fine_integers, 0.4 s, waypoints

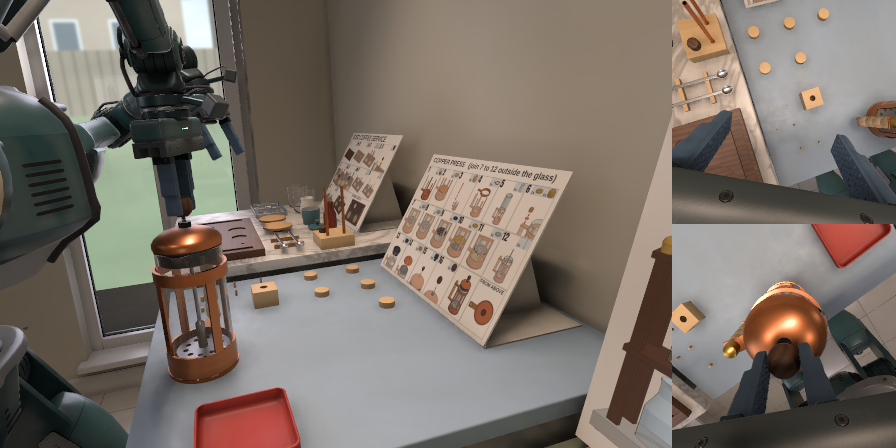R 279 -28 257, 1 0 -100, -42 -91 -1, 29. L 366 284 310, 36 -21 -91, -49 -87 0, 98. Base. Camera 326 -680 367, 26 93 -24, 96 -29 -6
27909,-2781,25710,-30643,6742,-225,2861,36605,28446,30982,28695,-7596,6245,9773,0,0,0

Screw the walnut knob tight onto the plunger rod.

27948,-2746,25304,-26928,16111,-102,4361,36640,28456,30991,28695,-7592,6237,9773,13,1,2
